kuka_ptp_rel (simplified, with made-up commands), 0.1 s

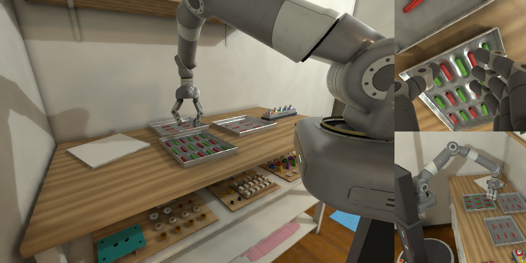R joints -1 55 -52 83 24 76 77, 600 -329 90, 0 0 -100, -92 -38 0, 51, tips 0 -46 176, 30 29 178, 0 29 178, -30 28 178. Torso joints 763. Base. Camera 226 454 332, 37 -87 -32, -92 -38 -3

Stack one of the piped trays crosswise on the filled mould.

PTP_REL {A1 0.20, A2 0.54, A3 -0.37, A4 -0.59, A5 0.42, A6 0.52, A7 1.84}
GRIP(35.9)
SET_thumb({thumb_x 0.0, thumb_y 3.6, thumb_z 0.0})
SET_index({index_x 0.0, index_y -3.6, index_z 0.0})
SET_middle({middle_x 0.0, middle_y -4.6, middle_z 0.0})
SET_ring({ring_x 0.0, ring_y -3.6, ring_z 0.1})
